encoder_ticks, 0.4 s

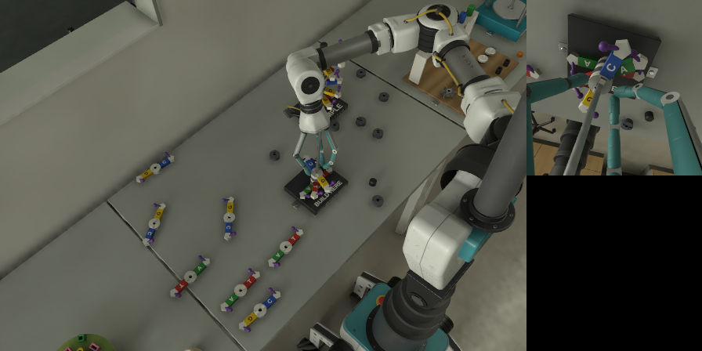R joints 95 39 -98 100 -75 88 -14, 428 -85 859, -29 5 -95, -27 -96 4, 27, tips 0 -46 200, 6 3 200, -6 3 200. Torso joints 288. Base. Camera -15 508 1936, 42 -35 -84, -70 -71 -6
3131,2492,929,3185,1190,3050,1886,27,0,-46,200,6,3,200,-6,3,200,288,0,0,2048

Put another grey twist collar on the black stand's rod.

3187,2610,944,3184,1225,3128,1780,27,0,-46,200,5,3,199,-5,3,200,288,0,0,2048
